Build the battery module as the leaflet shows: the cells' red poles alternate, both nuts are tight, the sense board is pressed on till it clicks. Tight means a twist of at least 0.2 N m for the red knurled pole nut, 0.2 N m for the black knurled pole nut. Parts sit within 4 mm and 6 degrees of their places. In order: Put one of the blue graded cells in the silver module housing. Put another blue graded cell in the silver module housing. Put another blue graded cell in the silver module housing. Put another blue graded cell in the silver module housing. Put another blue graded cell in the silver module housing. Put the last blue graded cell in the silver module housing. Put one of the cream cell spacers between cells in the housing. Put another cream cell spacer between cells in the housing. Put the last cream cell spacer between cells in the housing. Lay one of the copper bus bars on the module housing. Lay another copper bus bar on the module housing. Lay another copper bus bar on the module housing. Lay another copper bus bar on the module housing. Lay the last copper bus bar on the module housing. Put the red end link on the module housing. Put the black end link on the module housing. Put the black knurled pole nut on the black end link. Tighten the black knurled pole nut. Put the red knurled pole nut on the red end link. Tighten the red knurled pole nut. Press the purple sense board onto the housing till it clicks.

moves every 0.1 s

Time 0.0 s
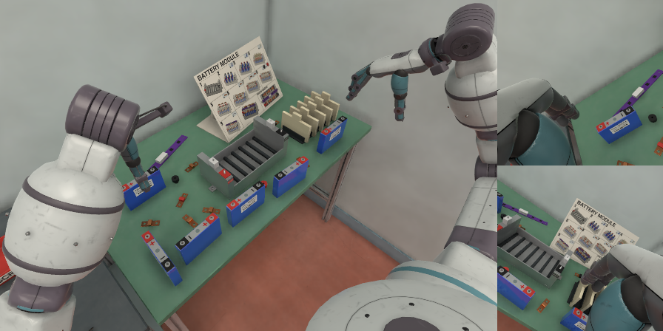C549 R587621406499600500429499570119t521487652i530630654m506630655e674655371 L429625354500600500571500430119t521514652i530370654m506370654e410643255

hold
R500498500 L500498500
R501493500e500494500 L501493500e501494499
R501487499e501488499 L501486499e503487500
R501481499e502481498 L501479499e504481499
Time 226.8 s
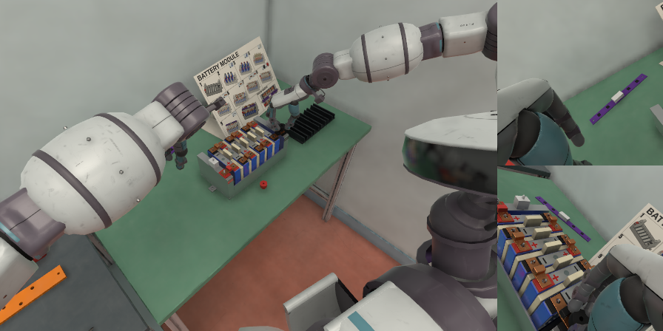C549 R529673449500600500405500531016t521539653i534573654m508577654e656575415 L450637371500600500577500436011t522464653i523419655m509446593e413581252

R500500500500524500500e502502500
R500500500500525500500e505514503
R500501499501530499500e503528507
R499500500501536499500e501536509
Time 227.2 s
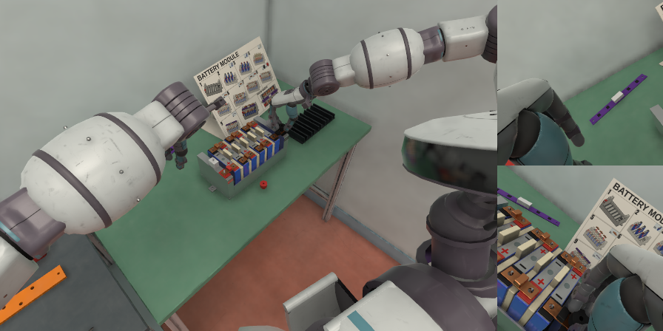C549 R529673449500600500423500564015t521539652i534573655m508577654e657580416 L450637371500600500577500436011t522464653i523419655m509446593e413581252

R499500500501540500500e490530510
R499500500500546500500
R499500501500551499500e455500511
R499501501500554498500
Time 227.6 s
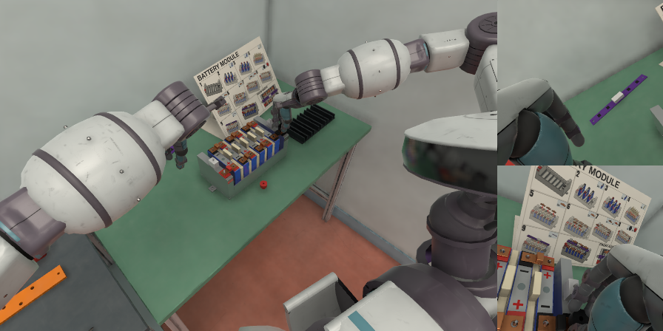C549 R529673449498600500477500597015t521539652i534573655m508577654e648587420 L450637371500600500577500436011t522464653i523419655m509446593e413581252

R498500501500556497500e440496509
R498500501500556497500e435494506
R499500501500556497500e437495503
R499500501500556498500
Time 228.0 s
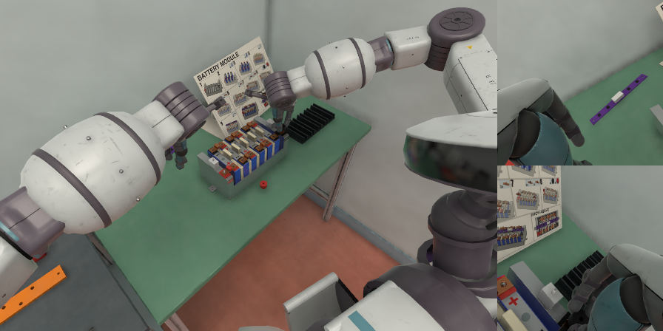C549 R529673449498600500553501585015t521539652i534572654m508577654e624586423 L450637371500600500577500436011t522464653i523419655m509446593e413580252

R499501501500555498500e448500499
R499500501499547498500e454487494 Le500501499
R499500500499537498500t505521494i497489496e464484493
R499500500499522498500
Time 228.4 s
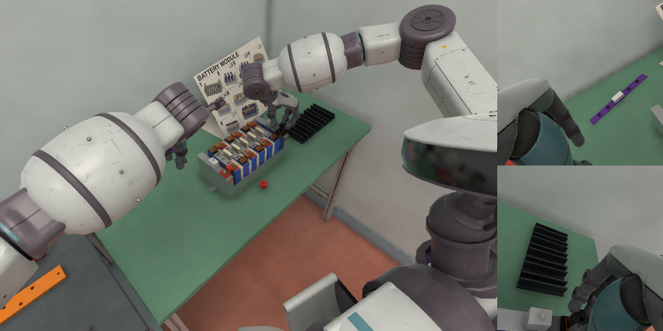C549 R528673450499600501594501533015t520539652i534573654m508577654e608583421 L450637371500600500577500436011t522464653i523419655m509446593e413581252

hold
hold
Rt504515496i498491497m500492497
R499499500t501505499i499497499m500497499
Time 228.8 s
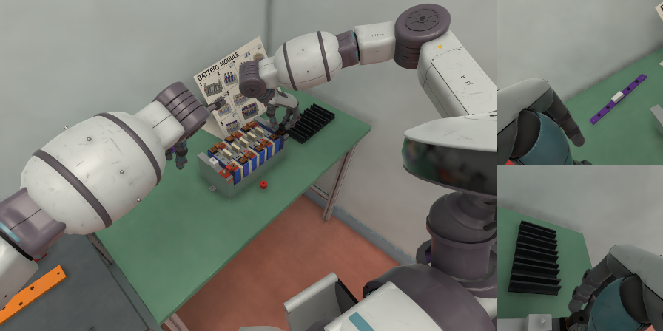C549 R529673450500600501596500526016t521539653i534573655m508577654e605583421 L450637371500600500577500436011t522464653i523419655m509446593e413581252

Rt499500500i500501500m500501500
R499498500499498500500t500499500
R500496499499487500500m500501500
R501494498499473500500t501499500i500501500
R501493498499459500500t500497500i500503500m500502500e527481498
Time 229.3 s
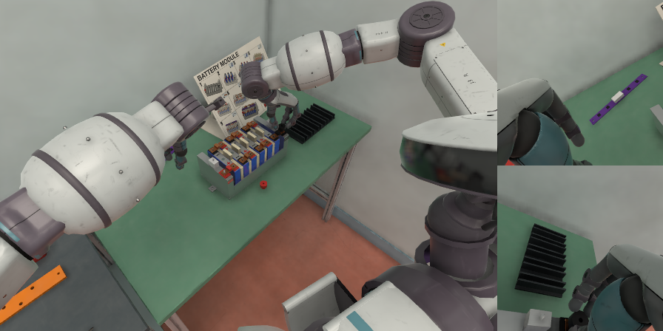C549 R528671450500600500590500544020t521537653i534575655m508580655e609581421 L450637371500600500577500436011t522464653i523419655m509446593e413581252

R501494498499449501500t500495500i500508500m500505499e537482498
R501496498500445501500i500508500m501505500e547486498
R502499498500444501500t501498500m501502500e555493498
R502500499499444501500e559496496
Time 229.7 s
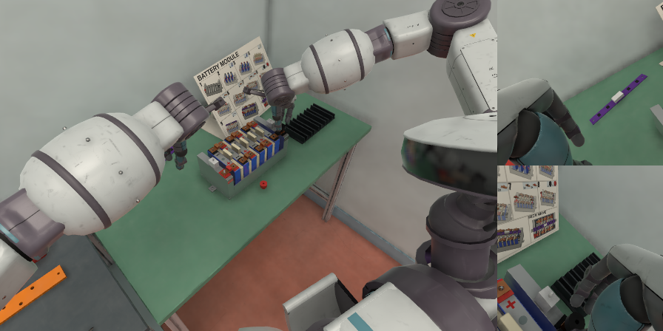C549 R529670449501600500536499593031t521532653i534583655m509584654e626575420 L450637371500600500577500436011t522464653i523419655m509446593e413581252

R502500499499444501500
R502500498499445502500e561508493
R502500499500447502500
R501500500500453502500e543508492
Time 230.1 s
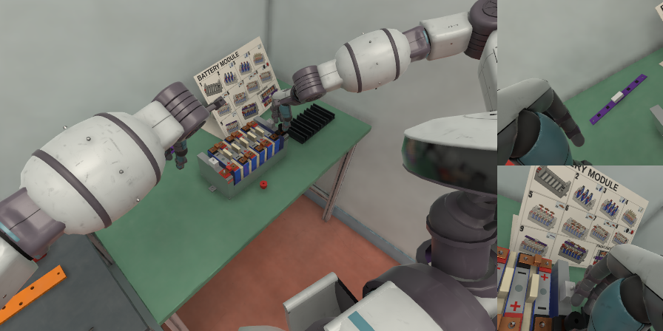C549 R529670449502600501459500591031t521532653i534584655m509584654e648576418 L450637371500600500577500436011t522464653i523419655m509446593e413581252

R501500501499460502500e528499492
R501499501498464502500
R500499501498468501500e514497495
R501501501499471501500
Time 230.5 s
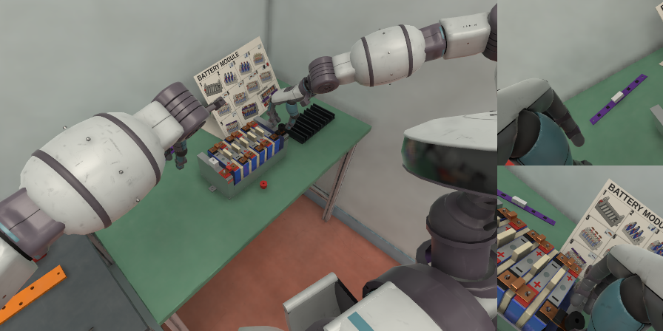C549 R529670449501600501418500558031t521532653i534584655m509584654e657576415 L450637371500600500577500436011t522464653i523419655m509446593e413581252

R500499502499473501500e509514501
R500500502499474501500e511528504
R500500501498474501500
R501501501498473501500
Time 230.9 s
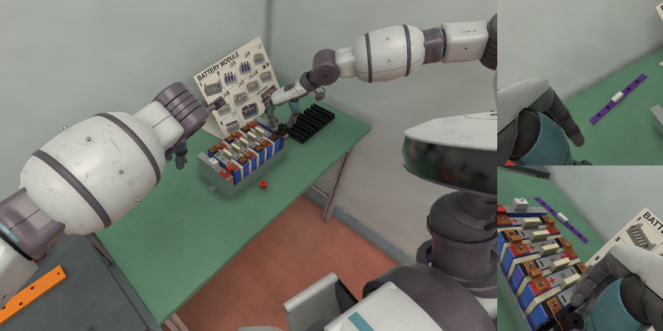C549 R529669449501600502403500523031t521532653i534584655m509584654e660584416 L450637371500600500577500436011t522464653i523419655m509446593e413581252

R500501501499472501500
R500501501499471501500
R500501501499468500500e486525508
R500501500498462499500
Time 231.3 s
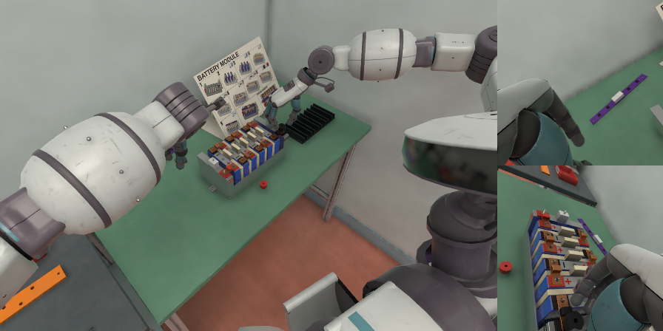C549 R530670450500600502402500481031t521532653i534584655m509584654e658595419 L450637371500600500577500436011t522464653i523419655m509446593e413581252

R499500500498457499500e467520511
R499501500498452500500
R498500501499447500500e445511512
R498501500499444499500
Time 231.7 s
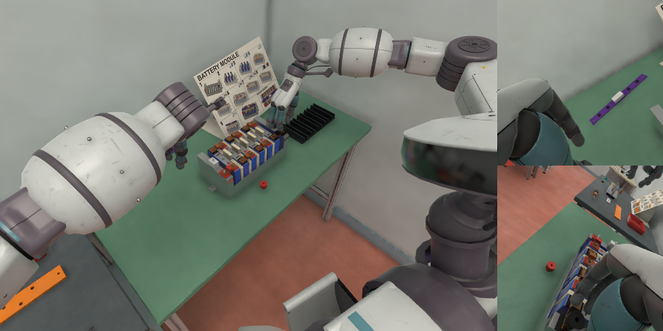C549 R530670450498600502435500424031t521532653i534584655m509584654e643603423 L450637371500600500577500436011t522464653i523419655m509446593e413581252

R498500499499444499500e437505507
R499504498499444498500e438504504
R498503499500445498500e441497501
R498504499500452498500
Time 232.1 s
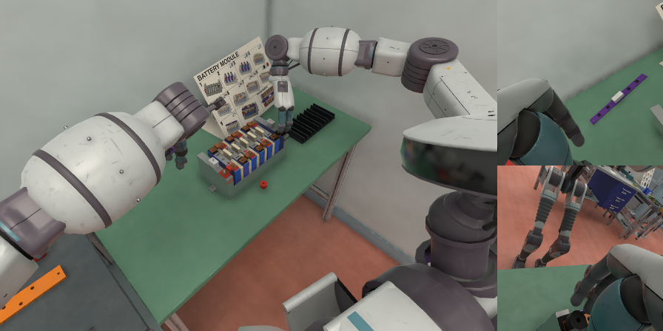C549 R530671450497600500509501400031t521532653i534584655m509584654e620604425 L450637371500600500577500436011t522464653i523419655m509446593e413581252

R499502499500463498500
R500503499500479498500
R500501499500492498500
hold
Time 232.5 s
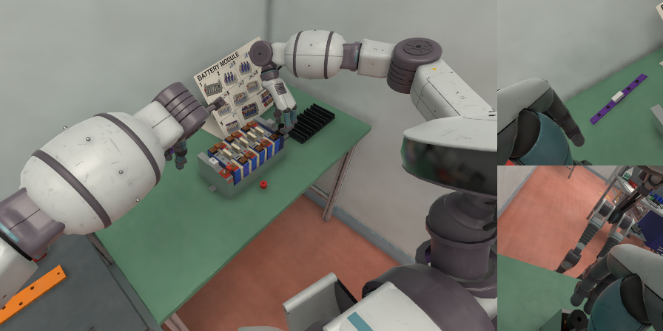C549 R529672450499600500543501410031t521532653i534584655m509584654e611604425 L450637371500600500577500436011t522464653i523419655m509446593e413581252

hold
Rt500502500i500497500m500498500
R500501500t500505500i500494500m500495500
R500502500i500494500m500495500
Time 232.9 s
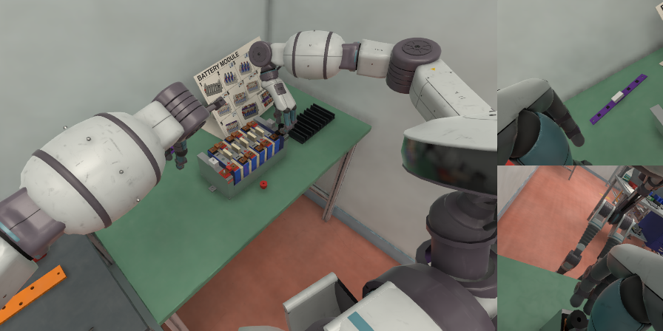C549 R529672449499600500543500410027t521534653i534581655m509582654e611604425 L450637371500600500577500436011t522464653i523419655m509446593e413581252

R500502500500502500500t500504500i500494500m500495500
R500501500500514500500t500499500i500494500m500495500e508500501
R500501500500530500500t500498500i500494500m500498500
R501501500500545500500t501508498i499496498m500497498e538502501
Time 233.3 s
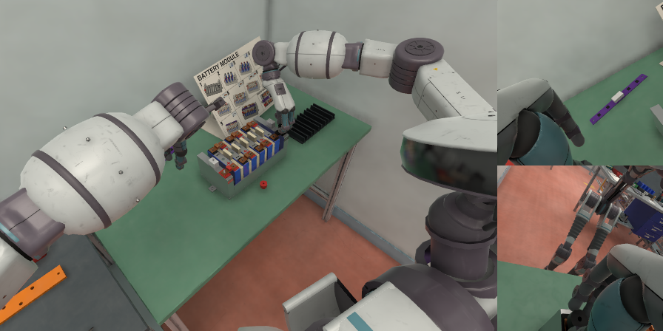C549 R529673449500600501524500403020t521535653i535575656m509577655e614605425 L450637371500600500577500436011t522464653i523419655m509446593e413581252

R501501501500555501500t502517496i498492497m499493497
R501500501500560501500t503524493i497490496m499491496e561499498
R501500500500561501500t502521493i498489496e566495494
R501500500500559502500t502521494i498487496m500490496
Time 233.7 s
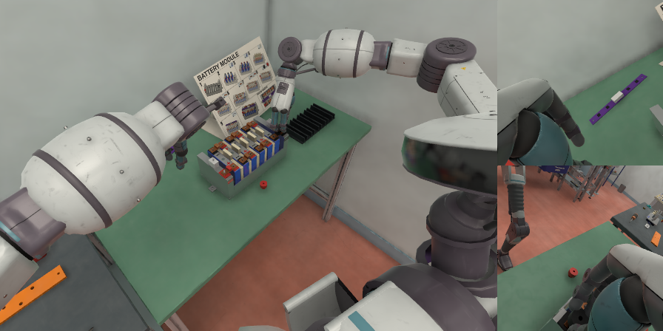C549 R529673450502600501446502416016t521539653i534575655m508576654e636604424 L450637371500600500577500436011t522464653i523419655m509446593e413581252

R501500500500555502500e560489488
R501500500500549503500t502521493
R500500500500542502500e536481489
R500500500500537502500
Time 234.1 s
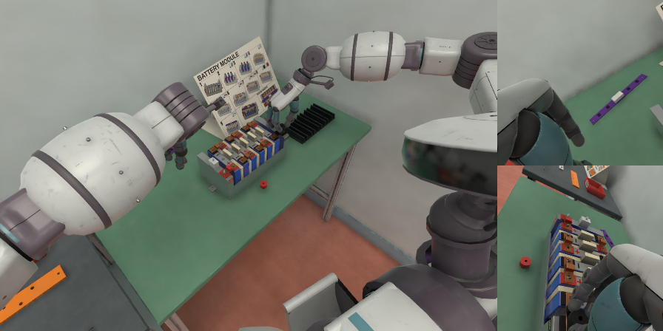C549 R530673449501600500404501471016t521539653i535574655m509576654e655598420 L450637371500600500577500436011t522464653i523419655m509446593e413581252

R500499500501534501500e518474492
R500499500501531501500
R500499500501528501500e505469493
R500499500501527501500
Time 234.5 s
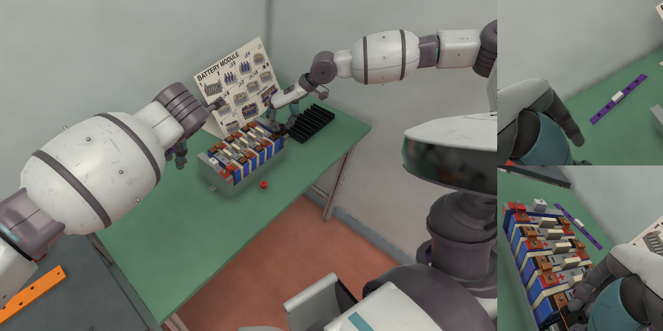C549 R529673449500600500401500517016t521539653i535574655m509576654e660587417 L450637371500600500577500436011t522464653i523419655m509446593e413581252

R500500499501526500500e500486497
R500500499500527500500e504507500
R499500499500529500500e505523503
R499499499501530500500e502528505
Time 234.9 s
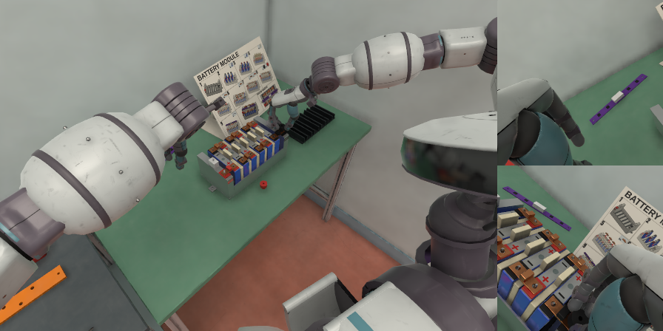C549 R529673449500600500415500553016t520539653i535574655m509576654e661587417 L450637371500600500577500436011t522464653i523419655m509446593e413581252

R499499500501531500500t504521494e498532506 Le500500500
R499500500501536499500e488530508
R499500499500543499500
R499500499500549499500e462503511
